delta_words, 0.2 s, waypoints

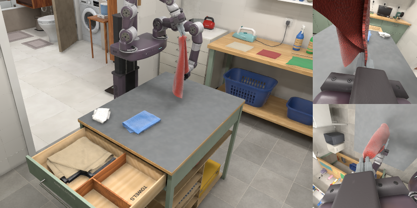R 197 556 1794, 43 89 -13, -86 45 24, 5. L 184 917 1826, -58 28 -77, -80 1 60, 7. Base. Camera 1911, 2 52 85, 100 -4 0

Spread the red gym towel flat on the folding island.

R left 2 near 1 cw 1 open 2 L right 2 up 1 away 1 tipaway 0 close 7
